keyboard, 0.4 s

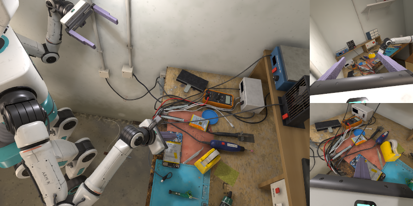R 128 854 359, 64 71 31, 44 0 -90, 0. L -165 587 677, 82 7 -56, -56 23 -79, 128. Camera 1677, 5 85 52, 100 -6 0

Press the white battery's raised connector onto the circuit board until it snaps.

R> d30 f23 s5
